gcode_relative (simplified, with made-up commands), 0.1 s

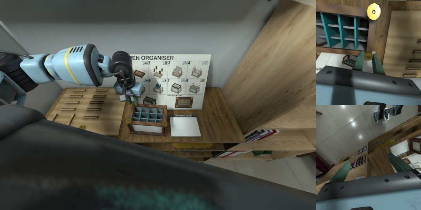R 290 -320 359, 0 0 -100, 0 100 0, 110. L 429 222 119, 0 0 -100, -5 100 0, 24. Base. Head 15 53. Camera 140 19 543, 58 15 -80, 26 -97 0

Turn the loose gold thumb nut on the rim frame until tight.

T2 G91 G1 X0.0 Y0.0 Z0.0 A0.0 B0.0 C-11.1 S20.0
